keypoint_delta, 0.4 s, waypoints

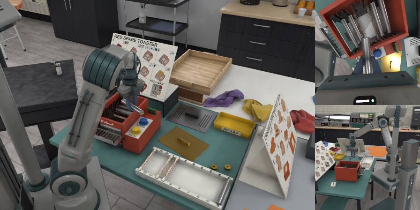R -116 691 969, 1 100 -1, 71 0 70, 23. Base. Camera 913, 0 58 82, 100 0 0

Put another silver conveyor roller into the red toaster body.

R449503576513500503489500502 B500500500
